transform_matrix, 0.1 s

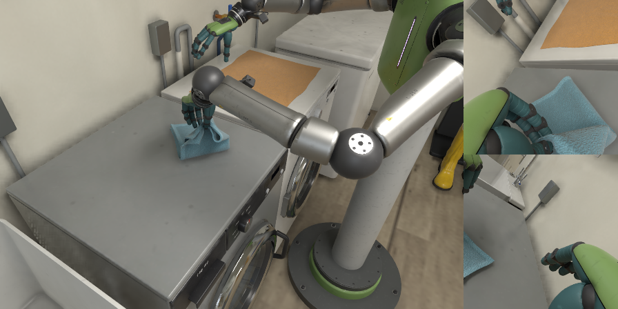R 643 -124 187, 28 18 -94, 73 60 33, 96, tips 15 -12 123, 21 106 124, 4 106 125, -13 107 122, -28 102 103. L 624 172 118, 2 -6 -100, -42 91 -6, 0, tips 16 -43 124, 22 -59 126, 5 -58 125, -13 -51 122, -28 -53 109. Camera 485 904 634, 6 -76 -65, -100 -9 1
right matrix: -0.625 0.731 0.275 0.643 0.780 0.599 0.179 -0.124 -0.034 0.327 -0.944 0.187; gripper: 0.096; thumb: 0.015 -0.012 0.123; index: 0.021 0.106 0.124; middle: 0.004 0.106 0.125; ring: -0.013 0.107 0.122; little: -0.028 0.102 0.103
left matrix: -0.908 -0.419 0.022 0.624 -0.419 0.906 -0.061 0.172 0.005 -0.065 -0.998 0.118; gripper: 0.000; thumb: 0.016 -0.043 0.124; index: 0.022 -0.059 0.126; middle: 0.005 -0.058 0.125; ring: -0.013 -0.051 0.122; little: -0.028 -0.053 0.109

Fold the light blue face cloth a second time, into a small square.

right matrix: -0.625 0.731 0.276 0.643 0.780 0.599 0.179 -0.124 -0.034 0.327 -0.944 0.187; ring: -0.012 0.107 0.121
left matrix: -0.908 -0.418 0.023 0.624 -0.419 0.906 -0.062 0.172 0.005 -0.066 -0.998 0.118; thumb: 0.020 -0.079 0.101; index: 0.020 -0.035 0.115; middle: 0.005 -0.045 0.120
